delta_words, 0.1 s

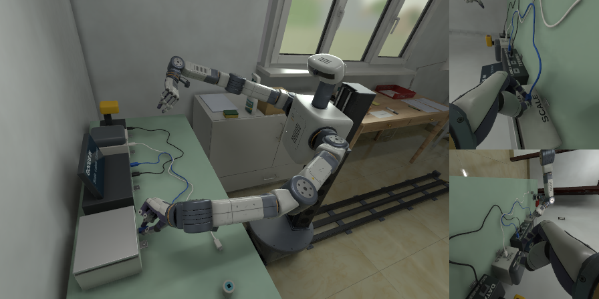R -235 467 929, -56 71 -43, 61 0 -79, 17, tips 15 24 124, 15 69 125, 7 43 74, -10 40 66, -21 40 59. L -168 584 387, -65 72 -23, 34 1 -94, 0, tips 17 -36 123, 16 -58 124, 6 -45 63, -10 -43 56, -22 -42 51. Base. Camera 638, 7 58 81, 99 -11 0

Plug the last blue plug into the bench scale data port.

R left 3 down 2 near 2 tipaway 0 close 1t500500500i500499501m500500500r500500500l500500500 L left 10 down 4 near 6 tipaway 0 close 1t503467483i506532483m500500500r500500500l500500500 B500500500
